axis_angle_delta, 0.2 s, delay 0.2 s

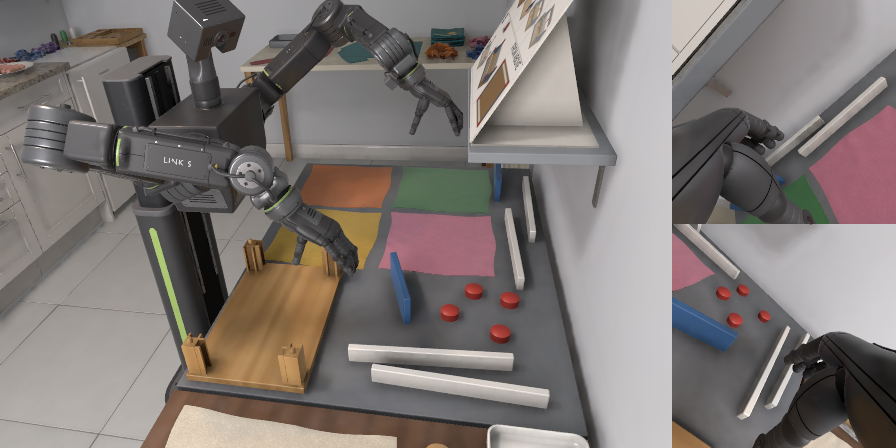R 406 -398 192, 0 0 -100, 100 0 0, 81, tips 13 -10 103, 18 89 104, 3 89 105, -11 89 102, -24 87 86. L 568 30 257, 0 0 -100, -100 0 0, 81, tips 13 10 103, 18 -89 104, 3 -89 105, -11 -90 102, -24 -87 86. Base. Camera 611 -1104 713, -21 83 -52, 98 20 -7

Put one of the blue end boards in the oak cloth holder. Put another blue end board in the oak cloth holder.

right position: 2.4 3.2 -2.0; rotation: 0.01 0.09 1.00 3.0; gripper: 5.4; thumb: 0.0 1.8 0.1; index: 0.0 -1.9 0.1; middle: 0.0 -1.9 0.0; ring: 0.0 -1.8 0.0; little: 0.1 -1.1 0.5
left position: 1.5 6.1 -2.9; rotation: 0.10 0.09 -0.99 0.5; gripper: 5.4; thumb: 0.0 -1.8 0.1; index: 0.0 1.9 0.1; middle: 0.0 1.9 0.0; ring: 0.0 1.9 0.0; little: 0.1 1.1 0.5
base: 0.0 0.0 0.0
